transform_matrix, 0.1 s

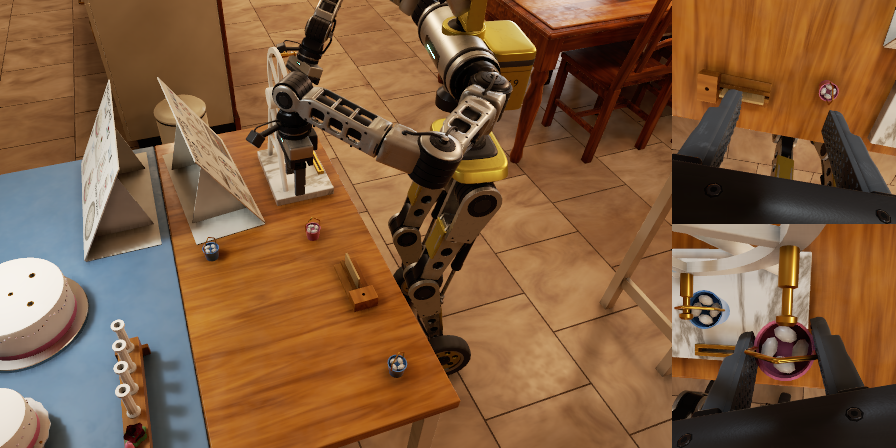R 446 -189 194, 39 20 -90, 43 -90 -2, 40. L 479 310 310, 3 0 -100, 18 -98 0, 62. Base. Camera 527 1218 1069, -11 -70 -70, -99 14 1
right matrix: 0.816 0.427 0.390 0.446 0.378 -0.904 0.201 -0.189 0.439 -0.017 -0.899 0.194; gripper: 0.040
left matrix: 0.983 0.183 0.027 0.479 0.183 -0.983 0.001 0.310 0.027 0.004 -1.000 0.310; gripper: 0.062
base: 0.000 0.000 0.000

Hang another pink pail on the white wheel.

right matrix: 0.815 0.427 0.392 0.449 0.379 -0.904 0.197 -0.192 0.439 -0.012 -0.898 0.196; gripper: 0.030
left matrix: 0.983 0.183 0.028 0.479 0.183 -0.983 0.001 0.310 0.027 0.004 -1.000 0.310
